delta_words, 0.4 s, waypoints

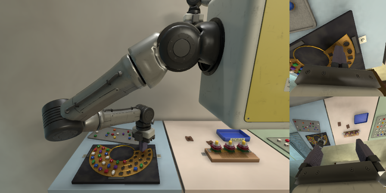R 253 -113 871, 0 100 0, 100 0 2, 94. L -4 416 631, 0 100 1, 81 0 -58, 0. Camera 456, 0 25 97, 100 -1 0

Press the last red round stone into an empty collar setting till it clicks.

R right 0 L down 16 tipaway 0
